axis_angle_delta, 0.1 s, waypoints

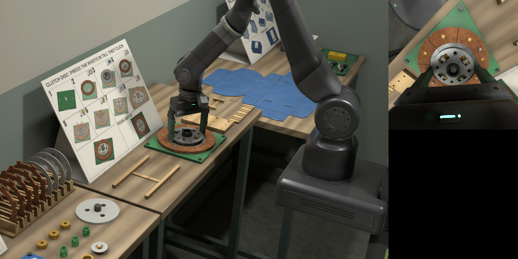R 497 7 35, 0 0 -100, 57 82 0, 100. Base. Camera -200 1625 939, 34 -82 -45, -91 -42 7

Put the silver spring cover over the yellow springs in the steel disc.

position: 0.0 0.1 -0.2; gripper: 11.0
base: 0.0 0.0 0.0
